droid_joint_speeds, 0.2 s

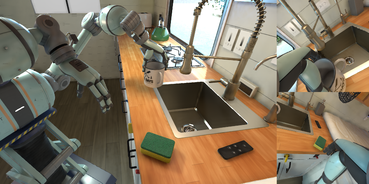R joints 131 8 -84 92 -86 96 -96, 446 76 1060, 0 0 -100, 100 0 0, 96, tips 15 -12 123, 21 106 124, 4 106 125, -13 107 122. L joints -15 135 33 95 100 -79 66, 531 395 1052, 0 1 -100, -79 -62 -1, 85, tips 15 3 124, 21 -97 125, 4 -98 125, -13 -95 122. Torso joints 172. Camera 731 -194 1336, -36 75 -56, 90 44 1

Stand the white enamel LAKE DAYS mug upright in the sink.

[0.00, -0.01, 0.00, -0.02, 0.00, 0.00, -0.01, 0.00, 0.000, 0.000, 0.000, 0.000, 0.000, 0.000, 0.000, 0.000, 0.000, 0.000, 0.000, 0.000, -0.63, 0.11, 0.82, -0.17, -0.17, -0.21, 0.18, 0.27, 0.000, 0.000, 0.000, 0.000, 0.000, 0.000, 0.000, 0.000, 0.000, 0.000, 0.000, 0.000, -0.004]
